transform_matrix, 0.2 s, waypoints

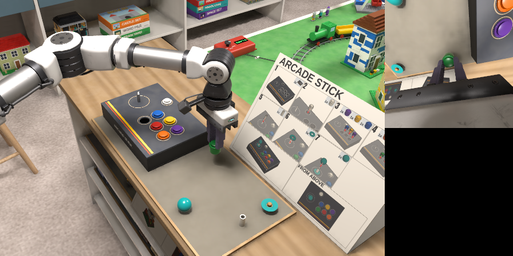R 810 -187 93, 1 0 -100, 14 99 0, 23. Camera 252 -716 773, 51 57 -64, 74 -67 0
matrix: -0.990 0.141 0.006 0.810 0.141 0.990 -0.002 -0.187 -0.006 -0.001 -1.000 0.093; gripper: 0.023

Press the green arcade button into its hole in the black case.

matrix: -0.990 0.141 0.001 0.794 0.141 0.990 -0.003 -0.137 -0.002 -0.003 -1.000 0.113; gripper: 0.000
